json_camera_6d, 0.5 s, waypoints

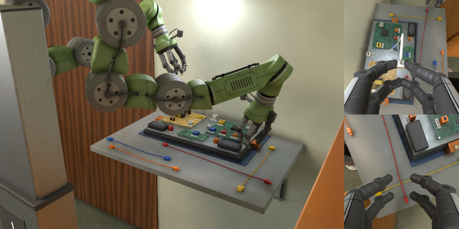R 254 81 1072, -15 81 56, 80 -23 55, 30, tips 19 -23 147, 18 23 147, -18 23 147, -18 -23 147. L 24 -172 1291, 44 89 11, -49 34 -80, 6, tips 18 9 146, 18 -13 145, -18 -4 145, -18 4 145. Base. Camera 618, 0 -93 -38
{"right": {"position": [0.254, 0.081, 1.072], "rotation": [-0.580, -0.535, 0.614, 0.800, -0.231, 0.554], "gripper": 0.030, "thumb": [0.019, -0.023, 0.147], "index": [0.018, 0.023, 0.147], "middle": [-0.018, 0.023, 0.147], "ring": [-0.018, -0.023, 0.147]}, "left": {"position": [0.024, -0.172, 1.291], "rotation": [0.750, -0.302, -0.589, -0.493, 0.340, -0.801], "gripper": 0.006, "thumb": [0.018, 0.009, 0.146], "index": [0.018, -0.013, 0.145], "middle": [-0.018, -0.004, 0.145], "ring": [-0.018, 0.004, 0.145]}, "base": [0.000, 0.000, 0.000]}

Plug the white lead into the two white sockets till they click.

{"right": {"position": [0.254, 0.081, 1.072], "rotation": [-0.579, -0.535, 0.615, 0.800, -0.230, 0.553], "gripper": 0.030, "thumb": [0.019, -0.023, 0.147], "index": [0.018, 0.024, 0.147], "middle": [-0.018, 0.022, 0.147], "ring": [-0.018, -0.022, 0.147]}, "left": {"position": [0.003, -0.116, 1.237], "rotation": [0.536, -0.233, -0.811, -0.776, 0.242, -0.582], "gripper": 0.000, "thumb": [0.018, -0.029, 0.118], "index": [0.018, 0.041, 0.090], "middle": [-0.018, 0.044, 0.093], "ring": [-0.018, -0.044, 0.093]}, "base": [0.000, 0.000, 0.000]}
